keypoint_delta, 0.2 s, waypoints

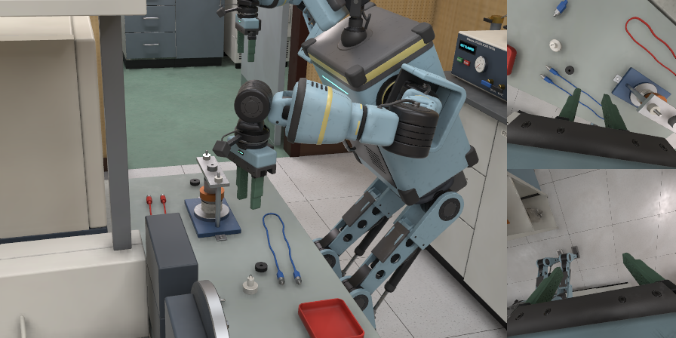R -5 501 2011, 0 100 0, -30 0 95, 110. L 15 580 1125, -1 100 0, -56 0 83, 39. Base. Camera 716, 2 42 91, 100 -4 0

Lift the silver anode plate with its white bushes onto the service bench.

R500500500 L474470548506500502496500496 B500500500
